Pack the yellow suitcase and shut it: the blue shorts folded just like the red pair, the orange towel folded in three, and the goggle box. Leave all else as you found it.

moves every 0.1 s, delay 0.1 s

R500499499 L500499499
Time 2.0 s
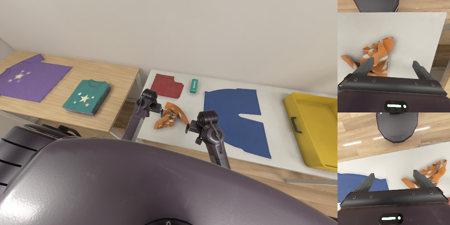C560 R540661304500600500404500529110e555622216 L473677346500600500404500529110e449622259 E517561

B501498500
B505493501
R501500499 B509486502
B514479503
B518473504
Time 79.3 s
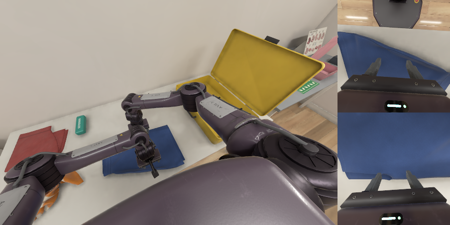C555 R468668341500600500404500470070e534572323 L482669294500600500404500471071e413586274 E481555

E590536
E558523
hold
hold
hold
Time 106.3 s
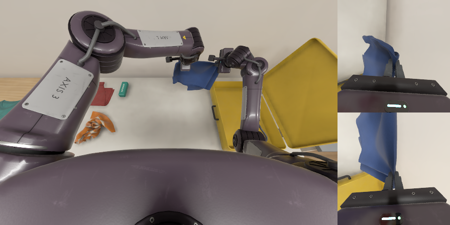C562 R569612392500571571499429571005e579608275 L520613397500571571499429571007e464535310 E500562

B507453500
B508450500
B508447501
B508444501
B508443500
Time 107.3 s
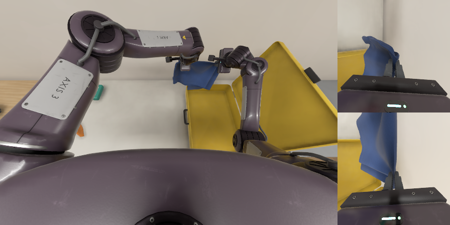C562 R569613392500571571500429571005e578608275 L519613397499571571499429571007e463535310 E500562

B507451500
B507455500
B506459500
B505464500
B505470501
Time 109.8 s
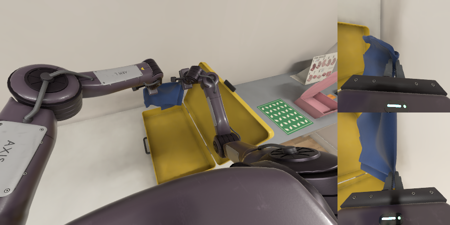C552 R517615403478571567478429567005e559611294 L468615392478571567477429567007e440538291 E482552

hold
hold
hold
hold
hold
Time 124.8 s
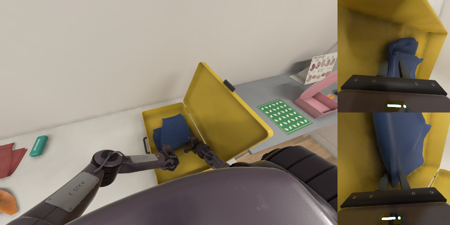C552 R538706344477570567478429567028e588614244 L491706328477571567478429567028e445602271 E482552

R503498488e507495497 L503498489
R509496470499500499500 L509497470500500499500
R510494466 L510495466
R506492478499500500500 L505492478
R501486491 L500487490499500499500
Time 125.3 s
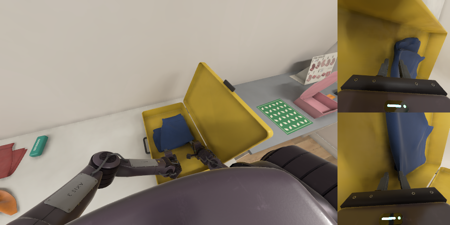C552 R542704333478571566477430568028e593609238 L494704318478571567478429567028e442603271 E482552

R499479498498500499500 L497480496498500499500
R498474498 L495474498498500500500
R497470497498500499500 L494471497498500500500
R497471497498500498500e513489500 L493471496498499498503
R496475498498498497500 L493474496498497497500
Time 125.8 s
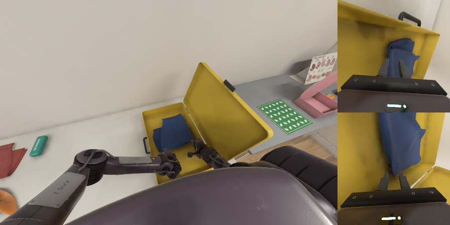C552 R541690332479574563476433570028e600603235 L492690315480574564476433570028e430600271 E482552

R495478499497496496505 L491478498497496497505
R494479501497495495500 L489480499497495496500
R492480503497494495508 L487481500498494495508
R491481504498494495500 L485481502498494494500
R489481504498494495503 L483481503497494495503
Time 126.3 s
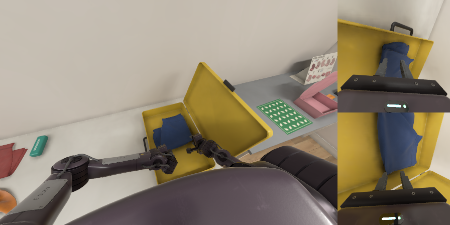C552 R538679333480579558463440571036e604600239 L486679316480579558463439571036e417601265 E482552

R488482505497494495500 L481482503497494495500
R487483507497495495503 L480484503498494495503
R487484508497495495500e495508517 L480485505498495495500
R487486507498495496500 L480486506498495496500
R489489506498496496500 L482489505498496496500
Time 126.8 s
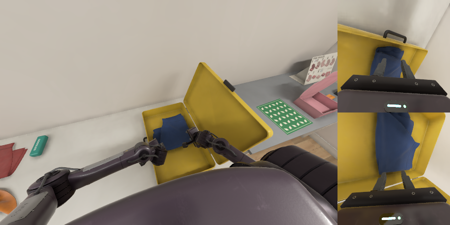C552 R531670337482584552451447569042e603603246 L476670319482584552451447569042e409605253 E482552

R491491504498497497503 L485492503499497497503
R493493503499497498500 L490494502499497498500
R495496501 L494496501
hold
L499499499
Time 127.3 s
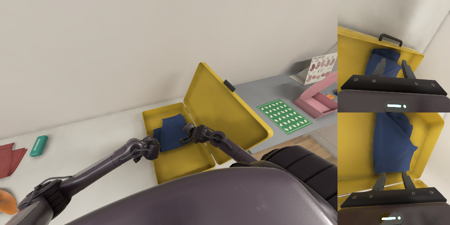C552 R528667339483585549446450568045e600607249 L471667320483585549446450568045e407607248 E482552

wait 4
R499500499
hold
R500500499
hold
hold
R499499499500498499500 L496499498501498499500
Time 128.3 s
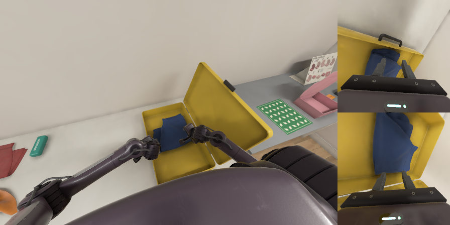C552 R528668339483585549446450568045e599607249 L471667320483585549446450568045e407607248 E482552

R499499499500496497500 L492499497501497498500
R499499499501494496500 L488499496500495496500e492497495
R499499499501493496500 L485500496500493495500e490498493
R499499500501491495500 L481500495501492495500e487497488
R500499500502488493500 L478499494501491494500
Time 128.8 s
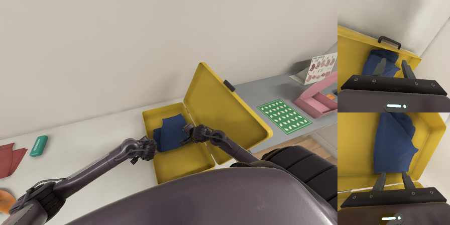C552 R528668339483586548437453562045e601606252 L465667319484586548437453562045e402605244 E482552

R499499499502487493500 L476499494502489493500
R499499500502487493500 L475500494502489492503
R499499500502487493500 L474500494501489492500
R499499499502486492503 L475499494501489493500
R499499500502486492500 L475499494501489493500
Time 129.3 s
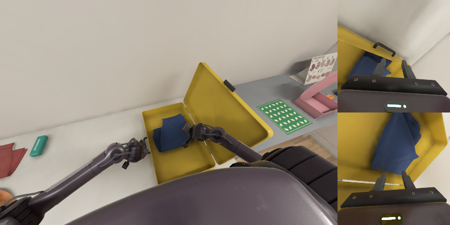C552 R528668340483586547418461541045e604603258 L452667316486587547420462546048e394603233 E482552

R500499500502487493500e504494514 L475499494501489492500
R499499500502487493500 L475500494501489493500
R500499499502487492500 L475500494502488493500
R500499500501487493500 L475500494502488493500
R499499500501487493500 L475499494501489493500e490490486
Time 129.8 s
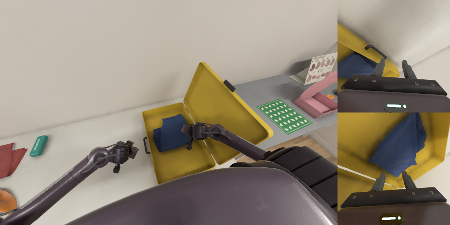C552 R528667340484587546405474517048e606600264 L438667313488588547407473526048e388599222 E482552

R499499500502487493500 L476499494501489492500
R500499500502487492500 L475500495501489492500
R500499499502486492500 L475500494501489493500
R500499499502487493500 L475499494501489493500
R500499500502488493500 L477499494501489493500
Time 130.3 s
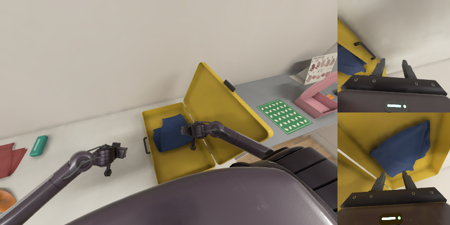C552 R528667341485588545401487491048e607597269 L424667311491588546401487505048e383593214 E482552

R500500500502488493500 L478500494501490493503
R500500500501489494500 L481500495501491494500
R500499500501491496500 L484500496501493495500
R500499500501494497500 L488499497501495497500
R500499499501496498500 L492499497501496498503
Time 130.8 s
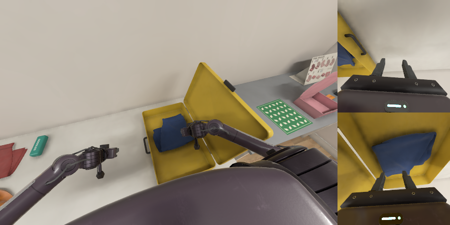C552 R528667342485588545404499471048e607596272 L414667309493588546401499488051e381588209 E482552

R500499499500498499500 L496499498
hold
R500500499500500500500
hold
hold
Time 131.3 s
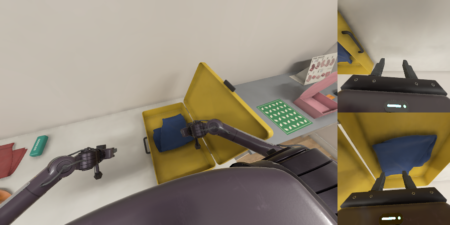C552 R527667342485589544405500468048e607596272 L412667308493588547401500485051e380587209 E482552

R501499499
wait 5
R501500499 L501500499
hold
hold
R501499499
hold
hold
B500502500
B500506500
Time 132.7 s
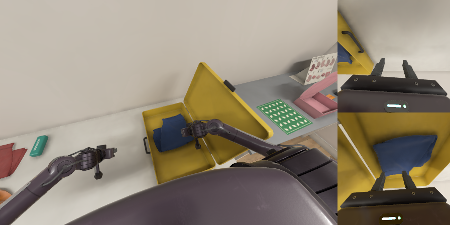C552 R528667342485588544405500468048e607596272 L412667308493588547401500485051e380587209 E482552

B499510500
B498515500
B498520500
B498524500
B498528501
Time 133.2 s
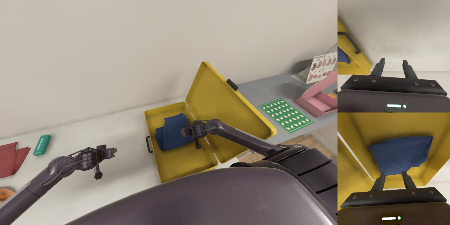C552 R527667342485588544405500468048e605596272 L412667308493588547401500485051e378587208 E482552

B497531501
B497535500
B497539500
B496543500
B496546501
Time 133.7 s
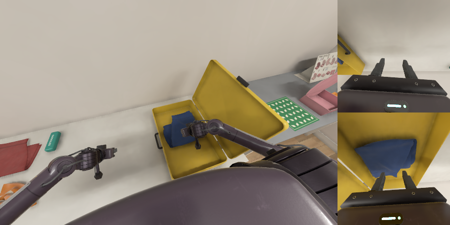C552 R527667342485588544405500468048e604596271 L412667308493588547401500485051e377587207 E482552

B496549501
B496551501
B495554500
B495557500
B495559501
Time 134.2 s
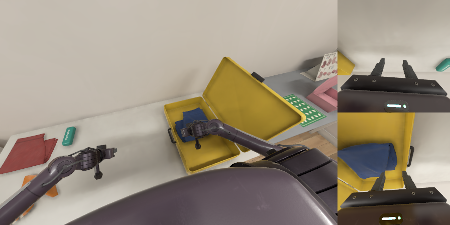C552 R528667341485589544405500468048e604596271 L412667308493588547401500485051e377587207 E482552

B494561501
B494563501
B494564501
B494565501
B494566500
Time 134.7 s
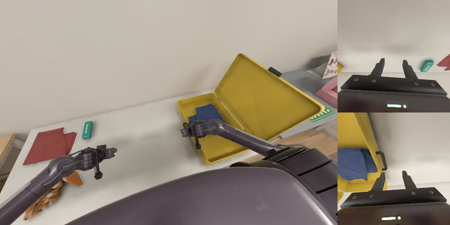C552 R528667342485588544405500468048e604596271 L412667308493588547401500485051e377587207 E482552

B495566500
B495567501
B494566501
B494566501
B494566501
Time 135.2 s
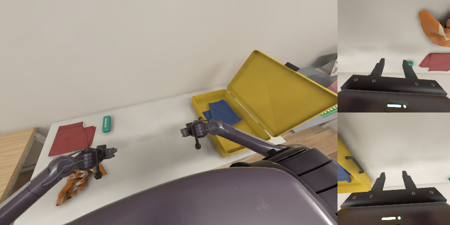C552 R528667342486589544405500468048e604596271 L412667308493588547401500485051e377587207 E482552

L501499499 B494565501
B495563500
B495561500
B495560501
B495558501
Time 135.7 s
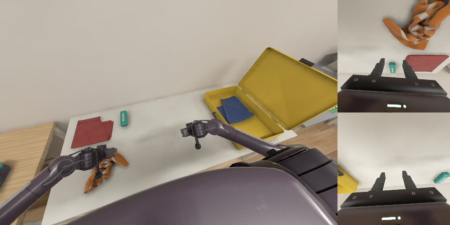C552 R528667342486589544405500468048e605596271 L412667308493588547401500485051e378587208 E482552

B495556500
B495553500
B495551501
B496548501
B496544500
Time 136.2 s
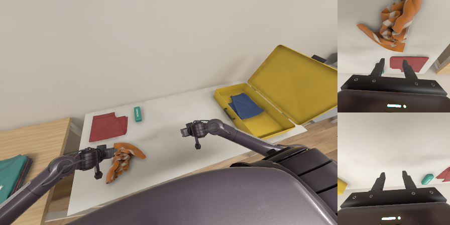C552 R528667342486588544405500468048e605596272 L412667308493588547401500485051e378587208 E482552

B496540500
B497537501
B497534501
B497530500
B498526500
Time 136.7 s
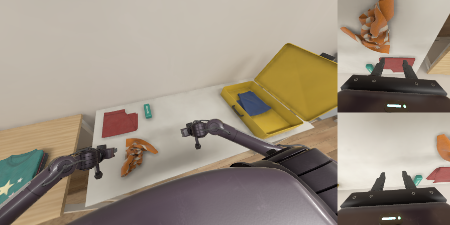C552 R528667342486589544405500469048e606596272 L412667308493588547401500485051e379587208 E482552

B499521500
B499517500
B499513500
B499509500
hold
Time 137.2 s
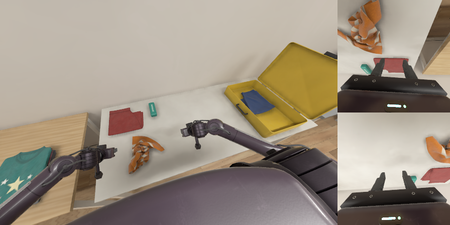C552 R528667342486589544405500469048e608596272 L413667308493588547401500485051e381587209 E482552

hold
hold
hold
hold
hold
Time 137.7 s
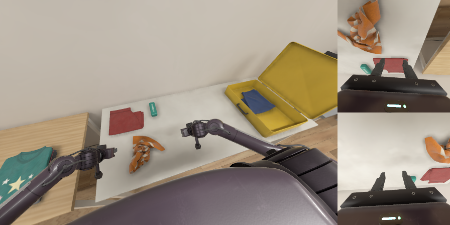C552 R528667342485589544405500468048e607596272 L412667308493588547401500485051e380587209 E482552

hold
E510506
E535523
E562541
E577551
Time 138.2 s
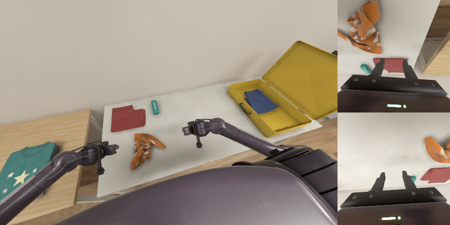C555 R537666340489588545403500476048e610595264 L419666316497588547400500494051e379586219 E487555

E569546
E544529
hold
hold
hold
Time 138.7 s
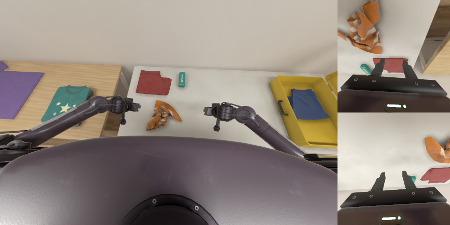C566 R565663329502588547400500504048e615592236 L445663338510588546402500522051e380583257 E503566

hold
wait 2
R498500499 L501500500500502501500
R496500499499499500503 L503500502499504501500
R494500499498498500500 L504500503499506501500
R493500500498497499500 L505500504499507502500
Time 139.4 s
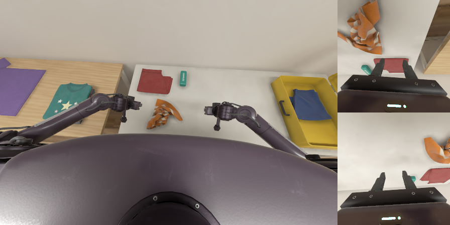C566 R564663328502589546400500504048e614593236 L446664340511589545403499526051e381584259 E503566

R491501499497497499500 L507501505498510503500
R489502499496496499500 L509501507498512504500
R487502500496496499500 L510502508498513504500
R486502499495495499500 L511502508497514504500
R485502499495495499500 L511501509497515505500
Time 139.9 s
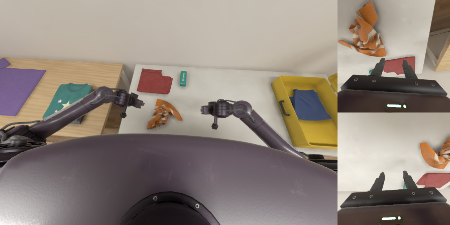C566 R558664329501592540400502496051e608600241 L451665344515591539412494546051e386588266 E503566

R485502499496495499503 L511501509497515505500
R485502499495495499500 L511502509497515505500
R485502499495495499504 L511502509498515504500
R485502500495495499500 L511502509498515504500
R485502499495496499500 L511501509497515505500
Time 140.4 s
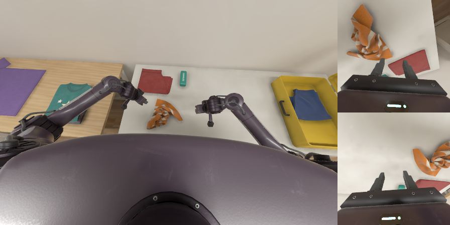C566 R550666328499595531401503486055e599606248 L457666349517594529430491570051e394591276 E503566

R485502499496496499500 L511501510497515505500
R485502499495495499500 L512502509497515505500
R485502499495495499500 L512501509497515505500
R485502499495495499503e489499523 L511501509497515504497
R485502499495495499500e496493528 L511501509498515504500
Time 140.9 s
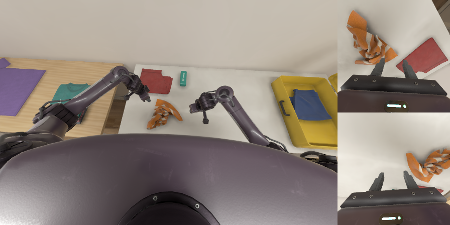C566 R541668328498598522403503477055e590609257 L463667355515597519454490588051e404591287 E503566

R485502500496495499500e502486533 L511502509498515505500
R485502499495495499500e505481535 L511502509497516505500
R486501499495495499500e501480534 L511501509497515505500
R486502499495495500500e497483531 L511501509498515505500
R485502499495495500500e494485528 L511502509498515505500
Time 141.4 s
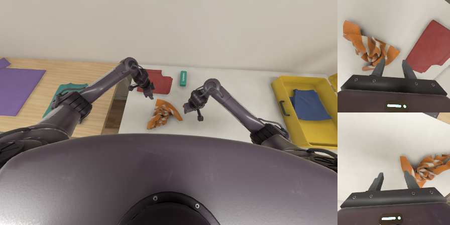C566 R533669328499599513406503467058e591600274 L470669361510599510483492598048e417588298 E503566

R485501499495495499500e490486526 L511502508497515504500
R485501499496495499503e488487524 L511501508497515504500
R486501499496496499500e488489520 L510501508498514505500
R488501499496497499500e487491518 L509500507498512504500
R490501499497497500500e489493514 L508500505499510503500
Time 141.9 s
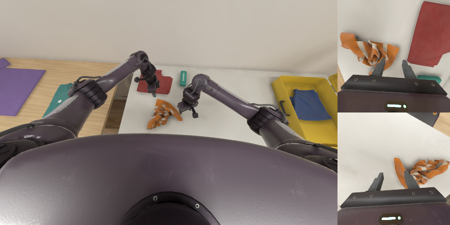C566 R525670329500600504409501459058e585594286 L475671366504600502512497599048e432582306 E503566

R491500499497497500504e490495511 L506500503499508503500
R493499499498498500500e492494509 L504499503499506502500
R495500499499498500500e494495507 L502499501499504501500
Re496497505 L501499500500502501500
hold
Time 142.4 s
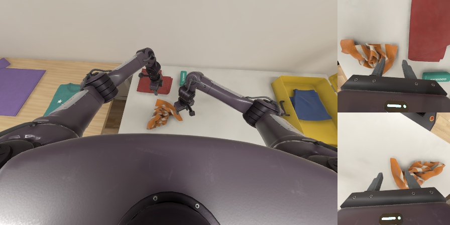C566 R521671329500600500411500455062e582591290 L478671368500600500524500597048e440579309 E503566

hold
hold
hold
L499499497
L499499496
hold
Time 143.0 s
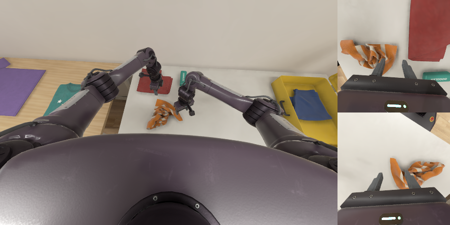C566 R521671329500600500411500455062e582591290 L478671368500600500524500597048e439580308 E503566

R500499498
hold
hold
R500500499 L500499498
R500503499e497503502 L500503498e504502501
R500510499e497510502 L499510498e504509501
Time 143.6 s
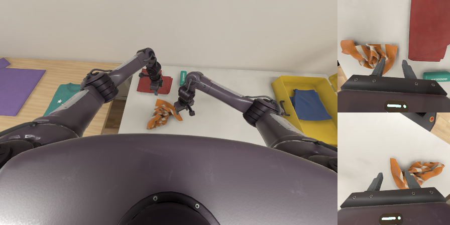C566 R521671329500600500411500455062e582591290 L478671368500600500524500597048e439580308 E503566

R500517499e497517502 L499517498e504516501
R500523499e497521501 L499522498e505520501
R500525499e497522501 L500524499e507521500
R500523499e497522501 L500523498e507521500
R500521499e497521501 L500521498e505520501
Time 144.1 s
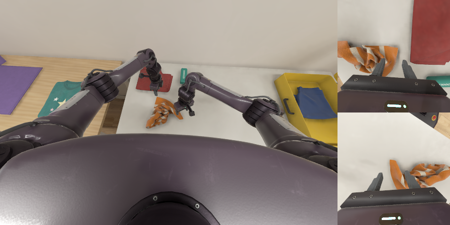C566 R521673329500600500411500455062e582593289 L478672368500600500524500597048e440581308 E503566

R500520498e498521501 L499520498e504520501
R500519498e498520501 L499519498e504519501
R500519499e497519502 L500518498e504519501
R500519499e497520502 L500518499e504519501
R500516499e498520502 L500516498e502519501
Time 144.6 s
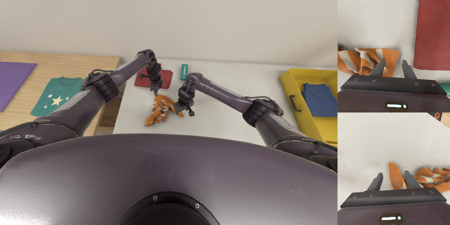C566 R521672329500600500411500455062e582593290 L478672368500600500524500597048e440581309 E503566

R500509499e498514502 L499509498e501513501
hold
hold
hold
hold
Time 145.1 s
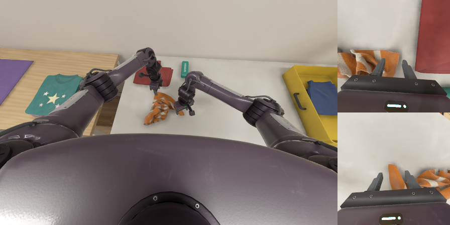C566 R521671329500600500411500455062e582591290 L478671368500600500524500597048e439580309 E503566

hold
R500503499 L500502499
R500506499e498497504 L500505499
R499509499e497496505 L499507499
R500510500e496497504 L498509499
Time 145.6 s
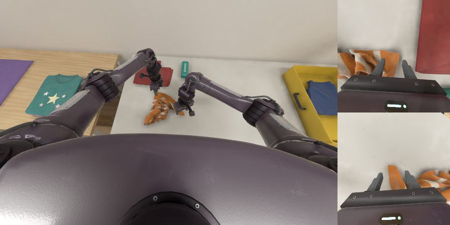C566 R521673329500600500411500455062e582590291 L478672368500600500524500597048e441580309 E503566

R499511500500500500500 L498510499
R499511500 L499510499
R499511500 L499510499
R500511500 L499510499
R500509499 L499508499500501499500
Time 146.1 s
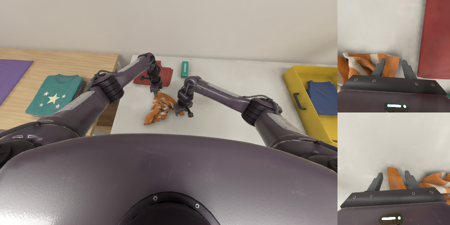C566 R521680329500600500411500455062e581591290 L477679369500600500524500597048e446581308 E503566

R500506499 L499505499
R499503499 L499501498501500500500
hold
hold
hold
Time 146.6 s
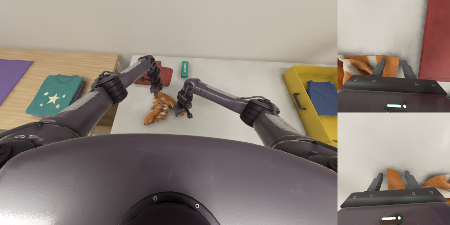C566 R521682329500600500411500455062e580592290 L477681370500600500525500597048e448581308 E503566

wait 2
R500500499 L499500497
hold
R500501499
L499501497
hold
R500501499500500500494 L499500498500500500495
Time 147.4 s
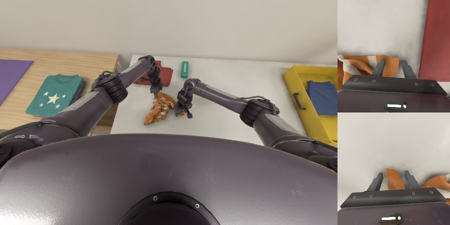C566 R521682330500600500411500455062e580592290 L477681370500600500525500597048e448581308 E503566

hold
hold
L499501497
hold
L499500498
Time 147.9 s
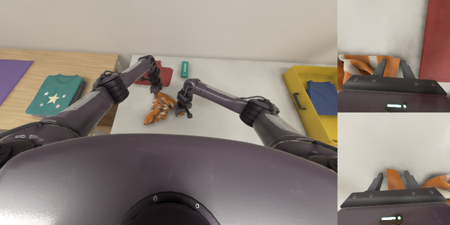C566 R521682330500600500411500455056e580592291 L477681370500600500525500597042e449581308 E503566

R500501499500500500494 L499500498500500500496
L499501498
R500501499500500500494 L500501498501500500493
hold
hold
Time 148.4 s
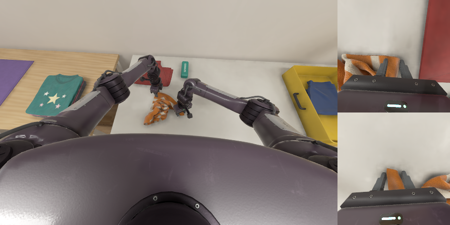C566 R521682330500600500411500455044e579592291 L477681370500600500525500597032e449581308 E503566

hold
R500500499
hold
R500501499
hold
L500500498
hold
L500501498
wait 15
L500501498
hold
hold
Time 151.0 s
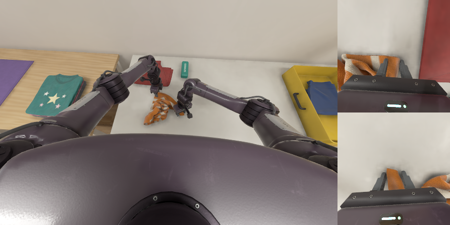C566 R521682330500600500411500455044e580592291 L477681370500600500525500597032e449581309 E503566

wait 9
R500502499
hold
R500501499
hold
hold
hold
hold
L500500498
hold
L500501498
hold
L500501498
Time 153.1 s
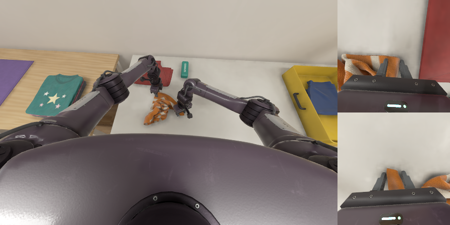C566 R521682330500600500411500455044e580592291 L477681370500600500525500597032e449581308 E503566

R500501499500500500491 L500501498501500500496
hold
hold
hold
hold
hold
